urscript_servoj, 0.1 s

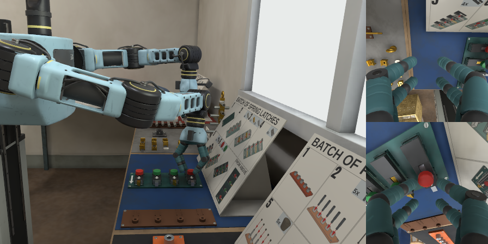R joints 74 4 -85 64 -108 100 -97, 497 -29 57, -10 -22 -97, 91 -40 0, 28, tips 18 -22 131, 19 22 131, -19 22 131, -19 -22 131. L joints 93 45 -87 94 -88 95 -40, 506 197 189, 0 -1 -100, 0 -100 1, 30, tips 19 23 131, 19 -23 131, -19 -23 131, -19 23 131. Torso joints 664. Base. Camera 371 -888 419, 11 97 -24, 99 -10 4
servoj([1.2943, 0.0736, -1.4751, 1.1101, -1.8838, 1.7502, -1.6964]) # right
rq_move(191) # right
set_thumb([0.018, -0.022, 0.131]) # right
set_index([0.019, 0.022, 0.131]) # right
set_middle([-0.019, 0.022, 0.131]) # right
set_ring([-0.019, -0.022, 0.131]) # right
servoj([1.6200, 0.7820, -1.5121, 1.6421, -1.5297, 1.6540, -0.7043]) # left
rq_move(187) # left
set_thumb([0.019, 0.023, 0.131]) # left
set_index([0.019, -0.023, 0.131]) # left
set_middle([-0.019, -0.023, 0.131]) # left
set_ring([-0.019, 0.023, 0.131]) # left
set_torso([0.664])
set_base([0.000, 0.000, 0.0000])

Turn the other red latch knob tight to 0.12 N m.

servoj([1.3292, 0.1152, -1.5660, 1.2335, -1.9483, 1.6637, -2.2469]) # right
set_middle([-0.019, 0.021, 0.131]) # right
set_thumb([0.019, 0.024, 0.131]) # left
set_middle([-0.019, -0.024, 0.131]) # left
set_base([0.000, 0.000, -0.0001])
